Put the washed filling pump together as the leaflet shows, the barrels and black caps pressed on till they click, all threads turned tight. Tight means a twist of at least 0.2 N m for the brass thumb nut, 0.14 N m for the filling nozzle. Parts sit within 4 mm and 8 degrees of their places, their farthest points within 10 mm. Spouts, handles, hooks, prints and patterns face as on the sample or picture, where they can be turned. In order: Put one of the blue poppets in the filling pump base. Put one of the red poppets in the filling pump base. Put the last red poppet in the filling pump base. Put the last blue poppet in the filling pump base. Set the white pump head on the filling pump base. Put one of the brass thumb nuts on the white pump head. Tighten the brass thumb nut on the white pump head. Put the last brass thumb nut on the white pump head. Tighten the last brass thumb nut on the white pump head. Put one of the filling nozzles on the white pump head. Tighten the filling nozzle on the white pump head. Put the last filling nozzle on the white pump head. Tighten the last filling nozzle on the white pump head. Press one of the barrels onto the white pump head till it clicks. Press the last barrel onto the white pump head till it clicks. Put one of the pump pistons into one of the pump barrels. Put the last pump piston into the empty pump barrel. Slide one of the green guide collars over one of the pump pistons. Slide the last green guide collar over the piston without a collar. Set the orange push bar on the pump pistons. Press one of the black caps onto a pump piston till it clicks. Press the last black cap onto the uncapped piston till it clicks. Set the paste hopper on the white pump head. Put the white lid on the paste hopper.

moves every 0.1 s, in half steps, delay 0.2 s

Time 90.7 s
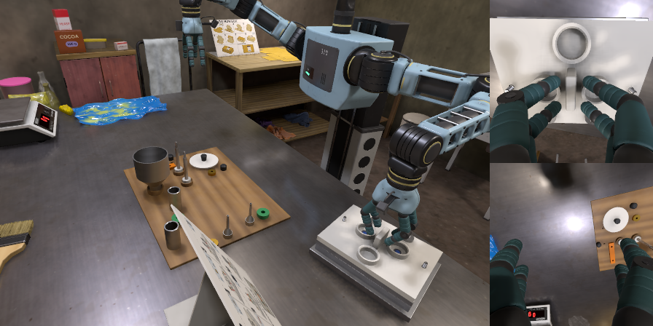C532 R457562521500600500533500406112t519434631i519566631m481566631r481434631e499521584 L583617372501600499428501570031t519524631i519477631m481477631r481523631e646554414

L445484512506458497500
L439488510506456497500
L437492511506456497500
L435494511506454497500
L433494511506454499500
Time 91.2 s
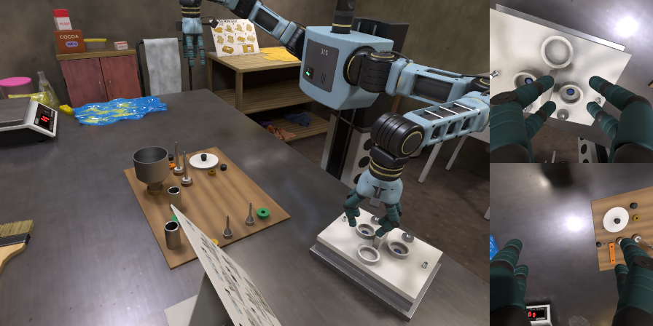C532 R457562521500600500533500406112t519434631i519566631m481566631r481434631e499521584 L571613374504600505410501544040t519528631i519472631m481472631r481528631e637553407

L433494511506456499500
L431496511506456499500
L431496509506456499500
L431496509506456501500
L433496509506456501500
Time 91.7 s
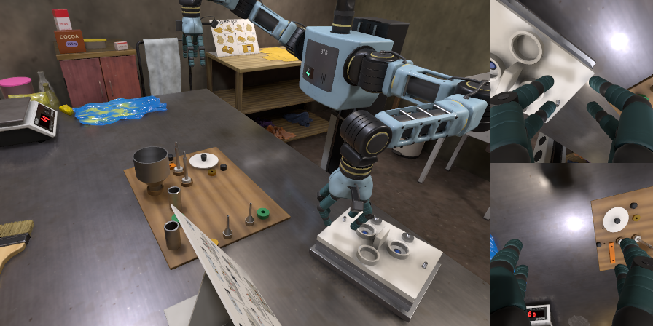C532 R457562521500600500533500406112t519434631i519566631m481566631r481434631e499521584 L555613376503599511401502511040t519528631i519472631m481472631r481528631e624554400

L433496509506454501500
L432496507506454501500
L430496507505456503500
L432496505505456503500
L432496507505456503500
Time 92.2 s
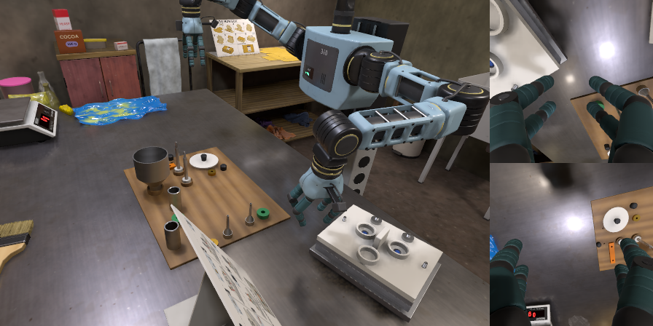C532 R457562521500600500533500406112t519434631i519566631m481566631r481434631e499521584 L540612377498599516403502476040t519528631i519472631m481472631r481528631e612554397

L432496507505456503500
L432496505505456505500e453496494
L434496505505456505500e455496496
L434496505505456505500e455498496
L436498505505454505500e457500498
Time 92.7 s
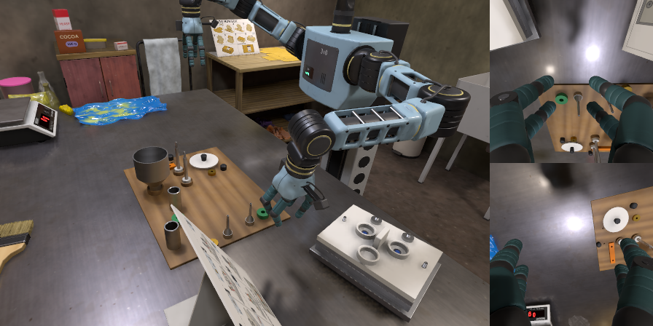C532 R457562521500600500533500406112t519434631i519566631m481566631r481434631e499520584 L522612378488598518419501442040t519528631i519472631m481472631r481528631e602554395

L436498505503454506500
L438498504503454506500
L440500504503456508500
L442502504503456508500
L444504504503456508500
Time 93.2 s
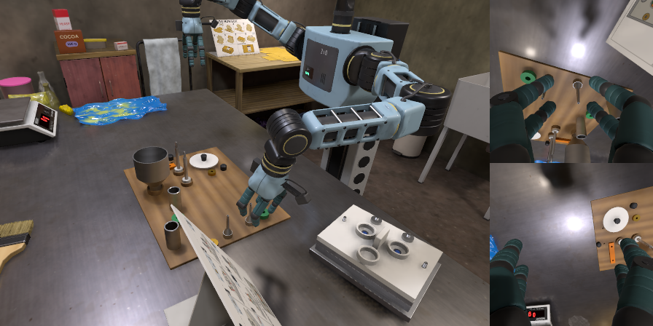C532 R457562521500600500533500406112t519434631i519566631m481566631r481434631e499520584 L508612378478596516444501417040t519528631i519472631m481472631r481528631e593554396

L446506503501456508500
L448506503501456508500
L450508503501456508500
L454512502501456506500
L456514502501454506500
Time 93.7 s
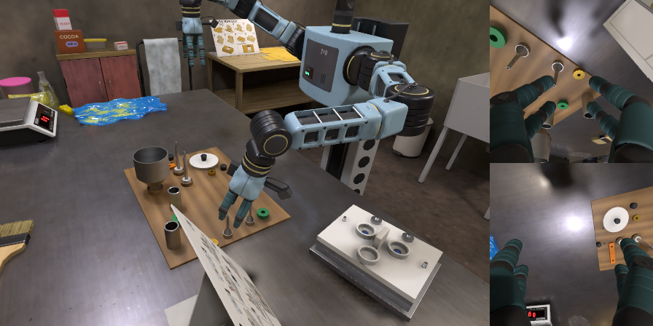C532 R457562521500600500533500406112t519434631i519566631m481566631r481434631e499520584 L495614378470595508475500403040t519528631i519472631m481472631r481528631e586555396

L460516503499454508500
L464520503499454508500
L466524503499456508500
L470528502499456508500
L474530502497456508500
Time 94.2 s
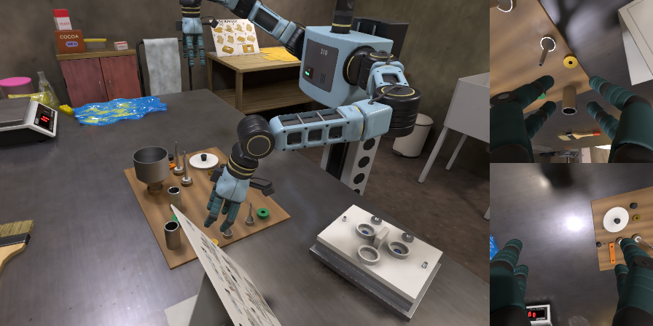C532 R457562521500600500533500406112t519434631i519566631m481566631r481434631e499520584 L486619378464593497510500400040t519528631i519472631m481472631r481528631e581557398

L480536501497456508500e481504507
L486540500497456506500
L492540501497460506500
L496538501497466505500
L500526502499478504500
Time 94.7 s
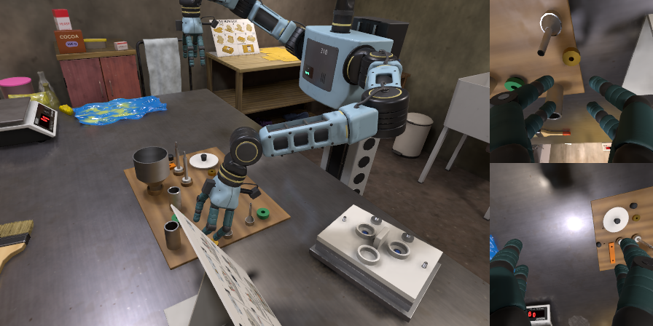C532 R457562521500600500533500406112t519434631i519566631m481566631r481434631e499520584 L482626377463591484539500408040t519528631i519472631m481472631r481528631e577558399

hold
hold
hold
hold
hold
hold
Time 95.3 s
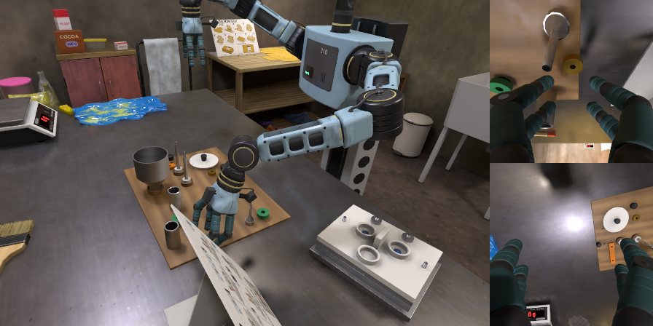C532 R457562521500600500533500406112t519434631i519566631m481566631r481434631e499520584 L482630377463591480548500412040t519528631i519472631m481472631r481528631e576559399

L502498502
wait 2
L502512500
L502526500
L502538500
L502536500500498500500
L502526502
hold
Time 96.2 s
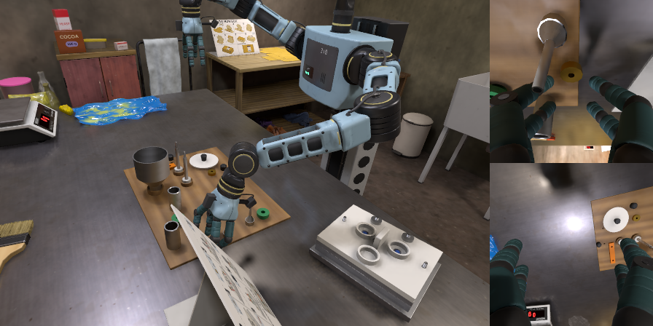C532 R457562521500600500533500406112t519434631i519566631m481566631r481434631e499520584 L482636376463591480548500412040t519528631i519472631m481472631r481528631e575562400

hold
Lt500496500i500505500m500505500r500496500
hold
Lt500496500i500505500m500505500r500496500
Lt500496500i500505500m500505500r500496500
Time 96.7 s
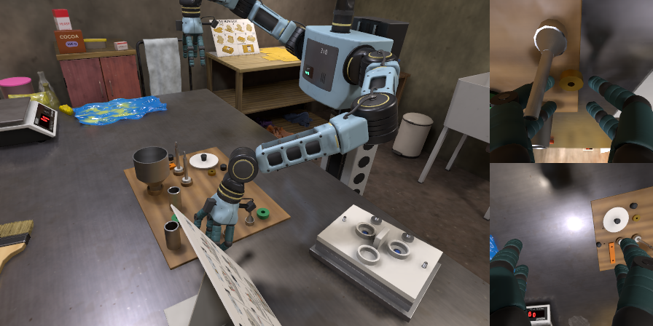C532 R457562521500600500533500406112t519434631i519566631m481566631r481434631e499520584 L482637377463591480549500413034t519525631i519475631m481476631r481525631e574562400

Lt500496500i500505500m500505500r500496500
Lt500496500i500505500m500505500r500496500
Lt500496500i500505500m500505500r500496500
Lt500498500i500505500m500505500r500496500
Lt500501500i500501500m500505500r500496500
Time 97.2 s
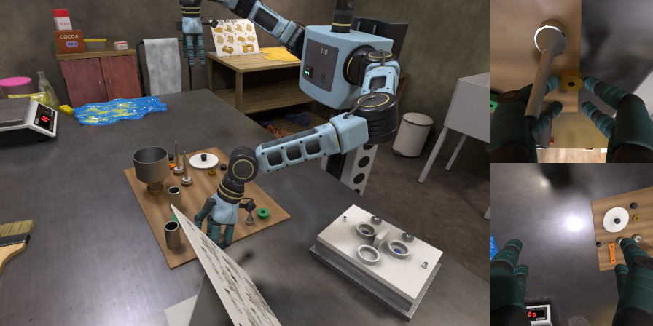C532 R457562521500600500533500406112t519434631i519566631m481566631r481434631e499520584 L482637377463591480549500413025t519520631i519479631m481482631r481520631e574562400

Lm500505500r500496500
Li500500499m500505500r500496500
Lm500505500r500496500
Lm500505500r500496500
Lm500505500r500496500
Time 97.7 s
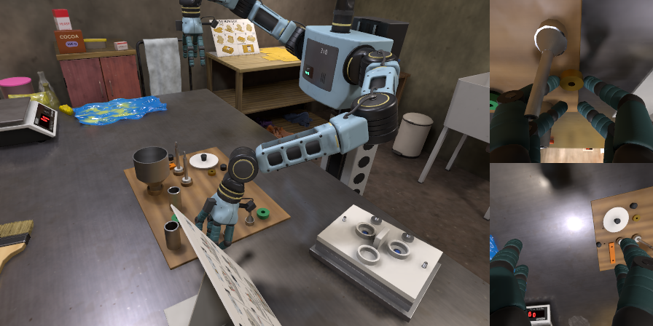C532 R457562521500600500533500406112t519434631i519566631m481566631r481434631e499520584 L482637377463591480549500413027t519521631i519479631m481489631r481515631e574562400

L502498502m500505500r500496500
Lm500504500r500496500
Lr500496500
Lr500496500
Lr500496500
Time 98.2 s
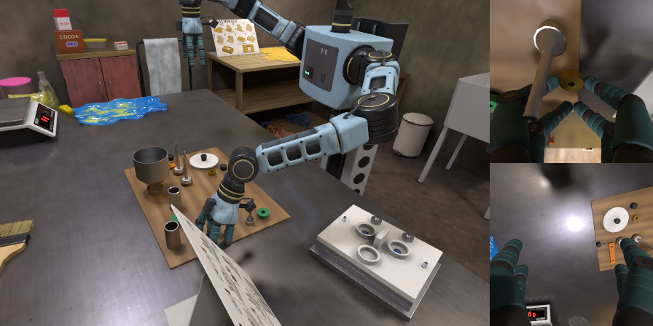C532 R457562521500600500533500406112t519434631i519566631m481566631r481434631e499520584 L482637377463591480549500413027t519521631i519479631m481494632r481508631e574562400

Lr500497500
Lt500495499i500508498m500509496r500493497
Lt500492498i500512497m500513494r500489495
hold
L502492502t500493498i500511497m500513494r500489495
L502486502i500512496r500488494
L500478502t500492497m500514493
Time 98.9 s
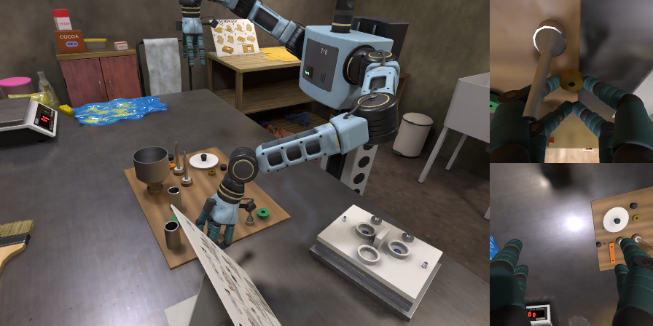C532 R457562521500600500533500406112t519434631i519566631m481566631r481434631e499520584 L482637377463591480549500413023t519520631i519481631m481496631r481507631e575562400

L500474502i500513496r500487494
L500478502m500515493
Lt500492497i500514495m500515492r500486493
hold
Lt500491498i500515495m500516492r500485493
